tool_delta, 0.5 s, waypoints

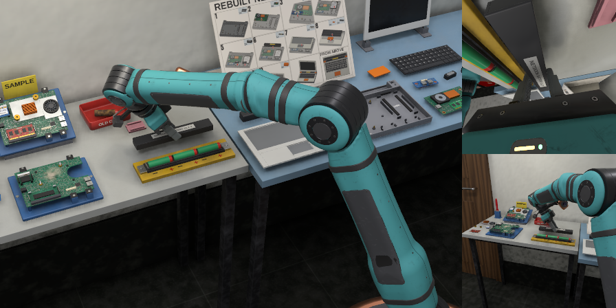R -106 1305 1559, 51 82 24, -43 0 90, 31. Camera 1351, 2 66 75, 100 -4 0

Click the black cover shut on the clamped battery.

R488436482500500500490
